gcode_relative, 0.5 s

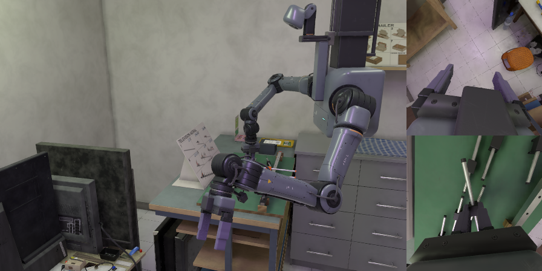R 359 -379 85, 2 -6 -100, -97 -26 0, 19. L 524 622 243, 21 42 -88, 53 -81 -26, 94. Base. Camera 473 1399 769, 8 -96 -28, -100 -8 -2

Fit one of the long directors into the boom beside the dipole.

T1 G91 G1 X-94.0 Y79.7 Z6.2 A-5.2 B-1.5 C46.2 S0.0
